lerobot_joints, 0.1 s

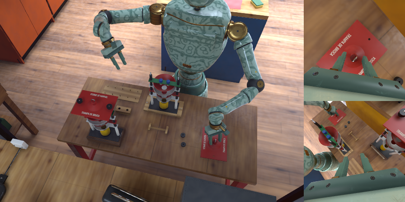R joints 95 67 -62 102 -102 105 -62, 488 -287 395, 20 49 -85, 93 -37 0, 36. L joints 54 40 -61 86 67 -98 -68, 555 311 36, 26 23 -94, 66 -75 0, 48. Torso joints 305. Base. Camera 1258 235 1365, -52 -24 -82, -38 93 -3
{"right_j1.pos": 95.0, "right_j2.pos": 67.1, "right_j3.pos": -61.7, "right_j4.pos": 102.5, "right_j5.pos": -102.4, "right_j6.pos": 105.2, "right_j7.pos": -62.2, "right_grip.pos": 33, "left_j1.pos": 53.8, "left_j2.pos": 40.3, "left_j3.pos": -61.4, "left_j4.pos": 86.2, "left_j5.pos": 67.5, "left_j6.pos": -97.7, "left_j7.pos": -67.6, "left_grip.pos": 44, "t1.pos": 304.7, "forward.pos": 0.0, "left.pos": 0.0, "turn_left.pos": 0.0}

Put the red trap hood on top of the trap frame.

{"right_j1.pos": 95.0, "right_j2.pos": 67.1, "right_j3.pos": -61.7, "right_j4.pos": 102.5, "right_j5.pos": -102.4, "right_j6.pos": 105.2, "right_j7.pos": -62.3, "right_grip.pos": 33, "left_j1.pos": 53.9, "left_j2.pos": 40.3, "left_j3.pos": -61.4, "left_j4.pos": 86.1, "left_j5.pos": 67.6, "left_j6.pos": -97.8, "left_j7.pos": -67.6, "left_grip.pos": 15, "t1.pos": 304.7, "forward.pos": 0.1, "left.pos": 0.2, "turn_left.pos": 0.0}
